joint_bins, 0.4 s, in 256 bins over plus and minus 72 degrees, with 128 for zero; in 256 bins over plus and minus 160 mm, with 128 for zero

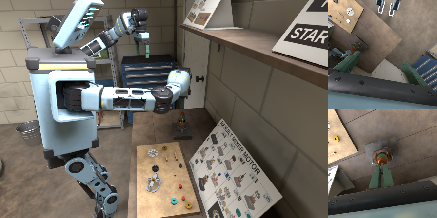R joints 87 27 -74 69 76 -96 72, 570 -209 1021, 0 0 -100, 54 84 0, 7. L joints 121 7 -73 71 -74 115 -109, 432 11 1317, 0 0 -100, 0 100 0, 110. Torso joints 512. Base. Camera -54 -992 1547, 46 74 -48, 84 -54 -2

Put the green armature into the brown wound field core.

126 128 128 128 127 129 128 1 128 128 128 128 128 128 128 255 128 128 128 128
